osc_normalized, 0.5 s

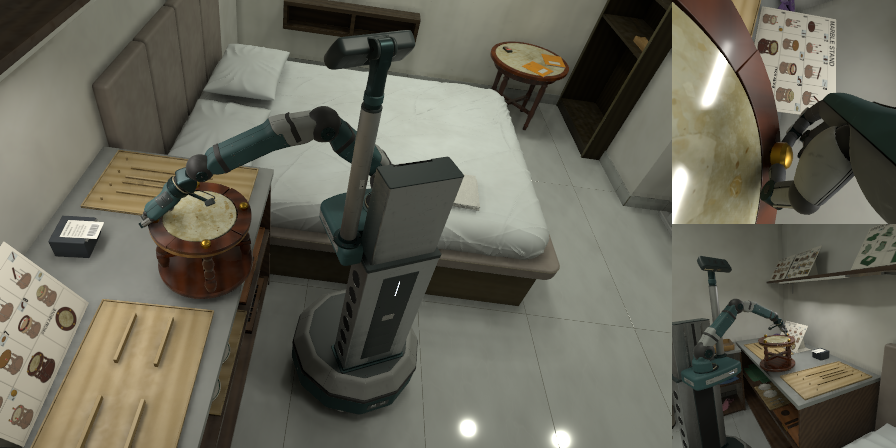R 108 731 1024, 46 30 -84, -55 83 0, 12, tips 17 27 107, 19 64 108, 6 43 66. Base. Camera -960 663 2048, 63 -31 -71, -34 -93 11

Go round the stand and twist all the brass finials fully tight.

[-0.003, -0.008, -0.008, -0.146, 0.293, -0.303, 1.00, 0.000, 0.000, 0.000, 0.000, 0.000, 0.000, 0.000, 0.007, -0.012, 0.001, 0.000, -0.001]
